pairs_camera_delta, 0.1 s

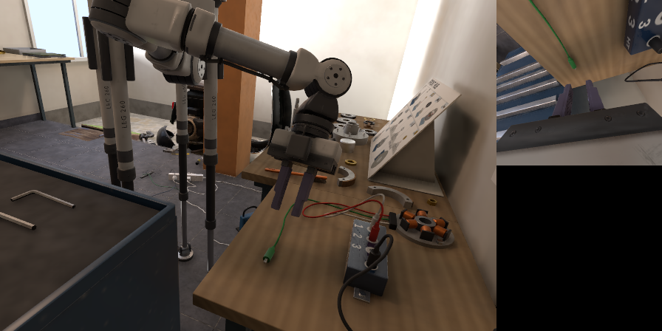R 65 68 497, -32 95 -6, 86 26 -44, 26. Base. Camera 356, 7 -91 -40

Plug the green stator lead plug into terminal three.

position x=-13 y=+17 z=+7 rotation rx=-3.5 ry=-7.1 rz=-0.6 | base forward=+0 left=+0 turn_left=+0.0
